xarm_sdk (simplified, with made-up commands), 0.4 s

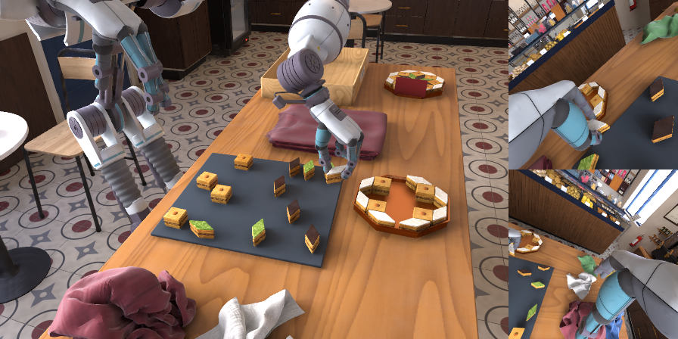R 573 -391 406, 0 0 -100, 100 0 0, 119, tips 21 -14 152, 30 130 154, 6 130 155. L 740 27 89, 0 1 -100, -100 -7 -1, 12, tips 21 -34 153, 23 -79 155, 9 -54 82. Base. Camera 1122 -764 652, -53 65 -54, 79 61 -5
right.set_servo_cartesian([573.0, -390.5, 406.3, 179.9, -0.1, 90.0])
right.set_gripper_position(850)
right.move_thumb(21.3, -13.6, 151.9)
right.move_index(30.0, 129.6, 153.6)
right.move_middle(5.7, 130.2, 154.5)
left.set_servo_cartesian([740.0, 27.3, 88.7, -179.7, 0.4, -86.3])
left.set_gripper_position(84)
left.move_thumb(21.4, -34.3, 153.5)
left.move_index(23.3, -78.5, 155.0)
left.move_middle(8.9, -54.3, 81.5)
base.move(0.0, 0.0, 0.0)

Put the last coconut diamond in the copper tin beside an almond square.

right.set_servo_cartesian([572.9, -390.7, 406.2, 180.0, 0.0, 89.9])
left.set_servo_cartesian([787.1, 98.7, 84.6, -179.6, 0.4, -103.1])
left.set_gripper_position(0)
left.move_thumb(22.3, -41.3, 152.2)
left.move_index(24.2, -71.6, 153.2)
left.move_middle(8.9, -54.3, 81.4)
base.move(-0.1, -0.1, 0.0)
